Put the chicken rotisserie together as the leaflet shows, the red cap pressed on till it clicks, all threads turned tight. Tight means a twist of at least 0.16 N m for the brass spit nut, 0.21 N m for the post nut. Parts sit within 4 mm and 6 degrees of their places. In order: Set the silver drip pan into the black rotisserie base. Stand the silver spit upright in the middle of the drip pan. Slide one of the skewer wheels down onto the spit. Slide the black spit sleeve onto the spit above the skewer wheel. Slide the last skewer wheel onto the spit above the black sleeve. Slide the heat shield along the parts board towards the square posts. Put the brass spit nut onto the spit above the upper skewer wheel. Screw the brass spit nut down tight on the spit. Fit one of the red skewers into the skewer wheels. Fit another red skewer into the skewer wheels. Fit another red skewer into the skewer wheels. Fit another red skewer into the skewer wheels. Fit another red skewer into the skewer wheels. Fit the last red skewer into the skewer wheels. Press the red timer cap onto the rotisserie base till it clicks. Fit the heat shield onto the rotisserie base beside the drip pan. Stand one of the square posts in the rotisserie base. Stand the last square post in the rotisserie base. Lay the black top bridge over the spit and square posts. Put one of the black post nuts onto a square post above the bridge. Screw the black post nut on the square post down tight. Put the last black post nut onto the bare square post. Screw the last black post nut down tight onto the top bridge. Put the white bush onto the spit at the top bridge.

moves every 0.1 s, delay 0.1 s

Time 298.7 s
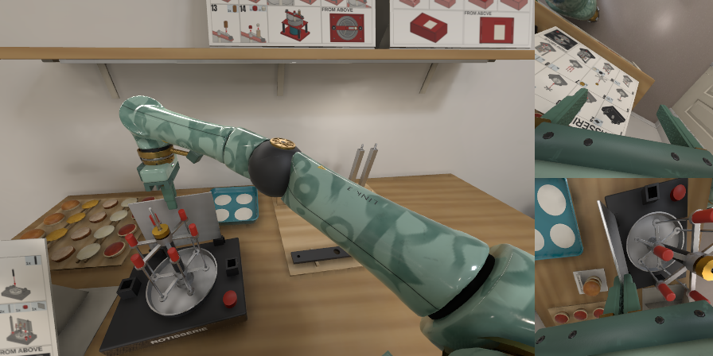C533 R437580338499600491521491403003e502535313 L320550259500600500409500459110e367524211 E475534

R500498499503499502500
R501499497504500502500
R502499496504501502500
R502500495504501502500e512497510
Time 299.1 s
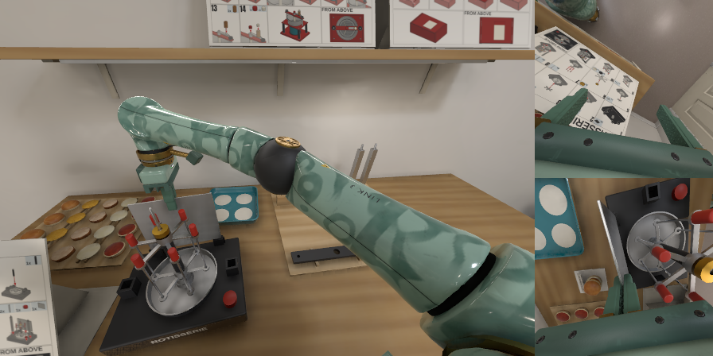C533 R437580337498600494521495402003e504536315 L320549259500600500409500459110e367524211 E475534

R503500495504501501500
R503500495503501501500
hold
R502499499501500500500
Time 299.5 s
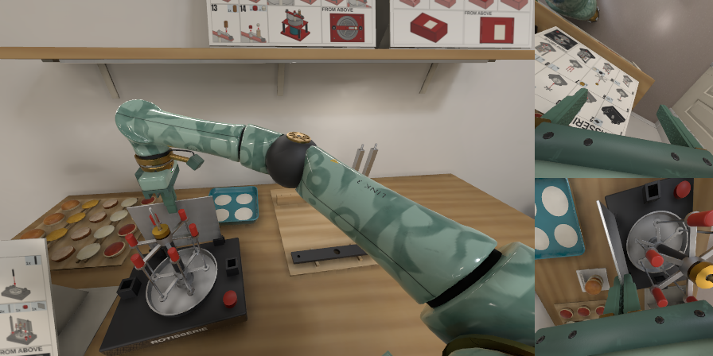C533 R438580335497600499520500402003e509535318 L320550259500600500409500459110e367523211 E475534

hold
hold
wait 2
R501504500
R501510500
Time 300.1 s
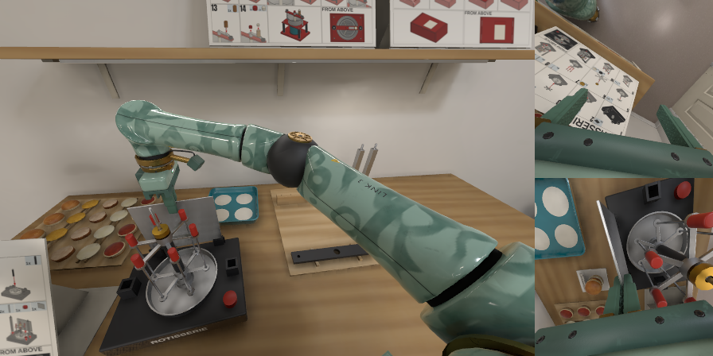C533 R438580335497600500521500402003e510535319 L320549259500600500409500459110e367523211 E475534

R501511500
R501509500
R501505499
hold
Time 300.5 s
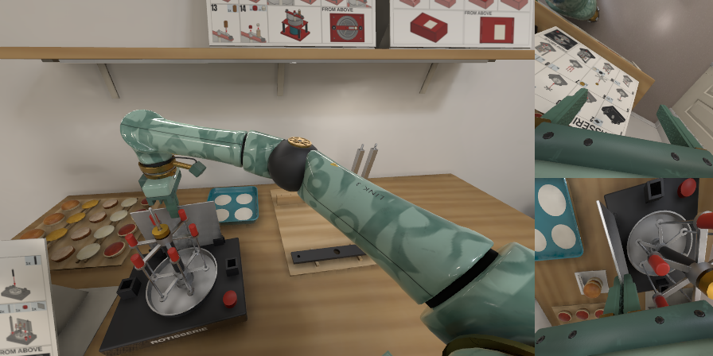C533 R438585335497600499521500402003e510538319 L320549259500600500409500459110e367524211 E475534

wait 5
R501498500
hold
hold
R501500500500500500527
hold
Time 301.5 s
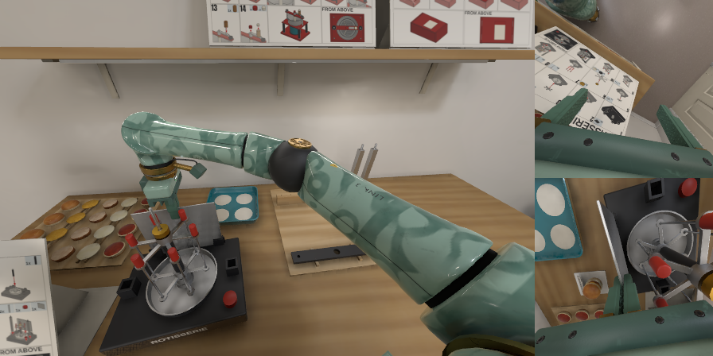C533 R438585335497600499521500402003e511538319 L320550259500600500409500459110e367524211 E475534

hold
hold
R501493499
R501482499
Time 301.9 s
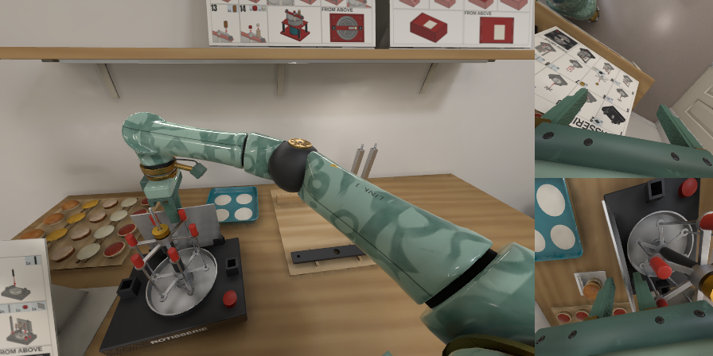C533 R438585335497600499521500402030e511538319 L320549259500600500409500459110e367523211 E475534

R505474502
R511472507
R520472514500502501500
R531474520499505502500
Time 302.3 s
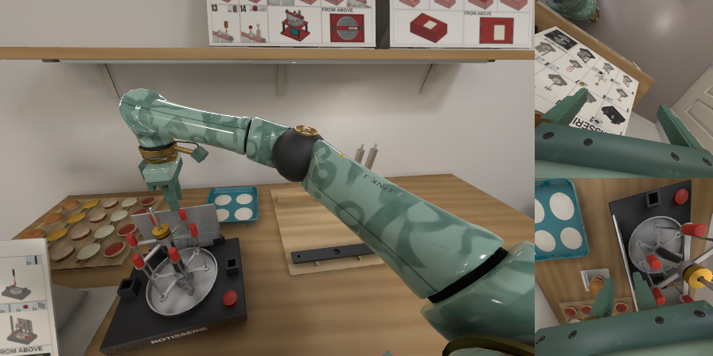C533 R442574338497600500520500402030e512533320 L320550259500600500409500459110e367524211 E475534

R539477524499508504500
R542481524499512507500
R543486523499515508500
R545490523499516509500
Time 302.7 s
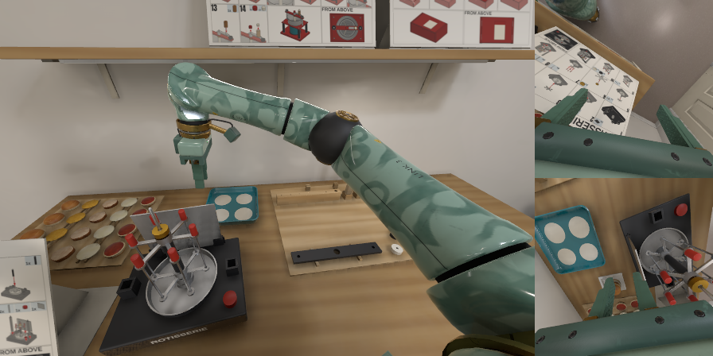C533 R458565347488599500506501400030e529528327 L320549259500600500409500459110e367523211 E475534

R546494522500516509500
R547498521501516508500
R548502520501515508515
R548505520501515508500
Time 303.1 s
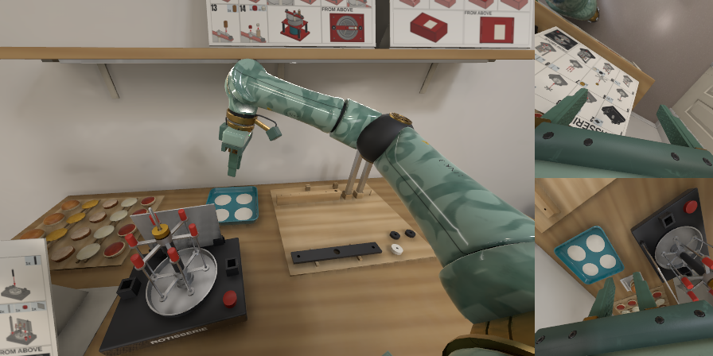C533 R478563357476597505482501402030e554530331 L320549259500600500409500459110e367523211 E475534

R547506520502516509500
R548509519503516508500
R548511518503515508500
R548512518503515508500
